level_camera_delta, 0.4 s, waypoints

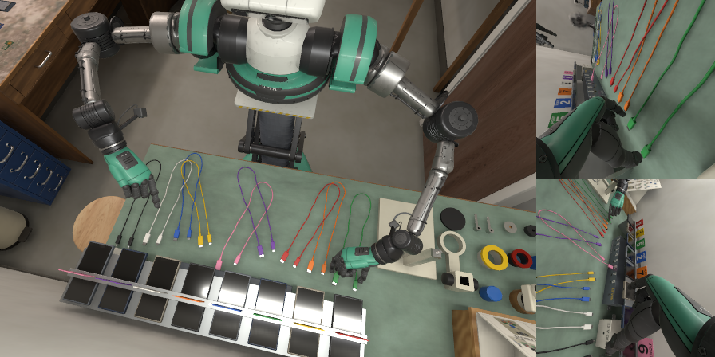R -340 672 270, -23 93 -30, 80 0 -60, 72, tips 15 -12 123, 15 105 124, 6 44 74, -10 40 66, -22 38 60. L 234 876 81, -13 82 -56, 93 -9 -35, 48, tips 15 -3 124, 15 -90 125, 6 -43 74, -10 -40 66, -22 -39 60. Base. Camera 909, 0 91 42, 100 0 0

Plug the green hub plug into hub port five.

R500500500500500500499t500500500i500500501m500500500r500500501l500500500 L500515500500500500499t500500500i501500499m500499499r500500500l500500500
